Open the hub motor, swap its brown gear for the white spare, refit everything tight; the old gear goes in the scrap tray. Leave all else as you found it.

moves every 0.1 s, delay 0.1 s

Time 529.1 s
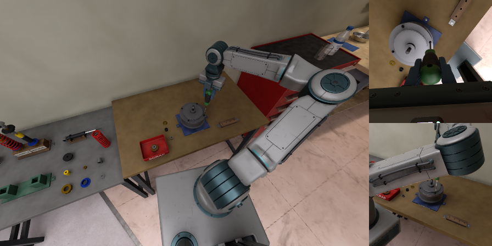C556 R530632380501600501579500438031e597568322 E488555

R499502499499563499500
R499502500499564500500e484474494
R499502500499564499500
R499502500499563499500e480474493
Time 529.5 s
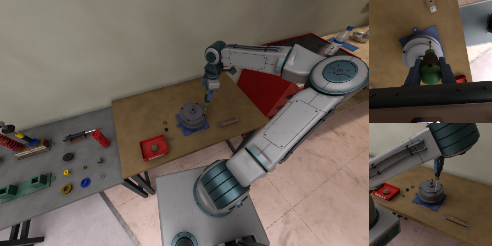C556 R530632379501600500501500400031e591557319 E488555

R499502500499563499500
R499502500499564500500e478476493
R499502500499564500500
R499502501499563499500e476477494
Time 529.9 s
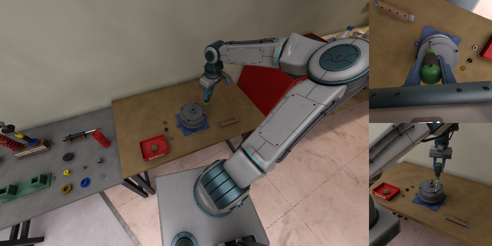C556 R529632379501600498423500437031e582546316 E488555

R499502501499563499500
R499502501499564500500e474480494
R500502500499564500500
R500502500499563500500e474483494
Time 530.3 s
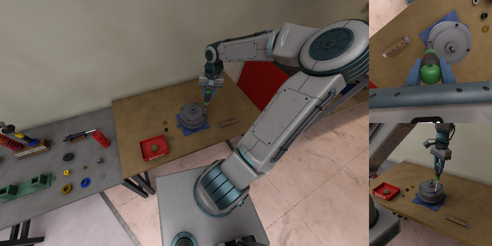C556 R529632380500600498402500520031e572537313 E488555

R500502500499563500500
R500502500499564500500e475487495
R500502500499564500500
R500502500499564500500e477490497
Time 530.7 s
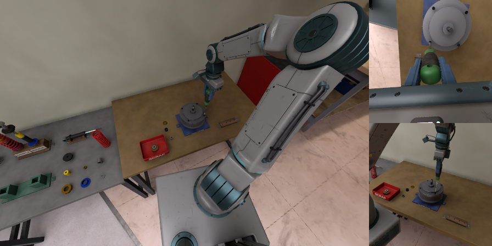C556 R529632380498600499455500589031e561530310 E488555

R499502500499563500500
R499502500499559500500e480493498
R499502500500539500500
R500502500500516500500
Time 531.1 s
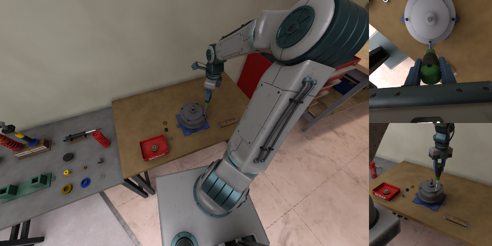C556 R529632380498600501539500592031e552527309 E488555

R500502500
hold
R500501500500497500500
R499496500500476500500
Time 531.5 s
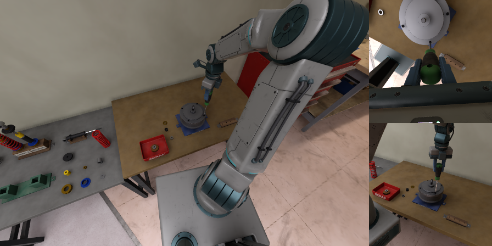C556 R529632380499600501552500586031e550526308 E488555

R499492500500453500500e516504499
R500493500500440500500e522507501
R501498500500438501500e524510504
R499500501500438501500
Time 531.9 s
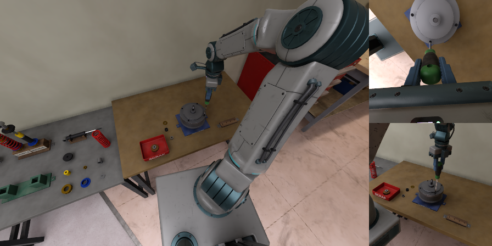C556 R529630379499600500499500600031e555527308 E488555

R499500500501438500500e525513506
R499500499501437500500
R500500499501437500500
R500500500500438500500e527518507
